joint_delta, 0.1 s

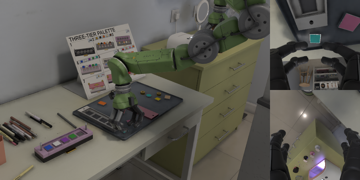R joints 10 -36 91 54 126 140 63, 436 -260 243, 0 0 -100, 60 80 0, 126, tips 18 -74 147, 18 74 147, -18 74 147, -18 -74 147. L joints 34 -35 75 34 26 -106 92, 286 377 30, -26 -1 -97, 4 -100 0, 28, tips 18 22 131, 18 -22 131, -18 -22 131, -18 22 131. Torso joints 796. Base. Camera -503 1012 695, 69 -57 -44, -61 -79 6

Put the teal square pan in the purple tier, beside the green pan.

L501516476493488524491499t500500500i500500500m500500500r500500501
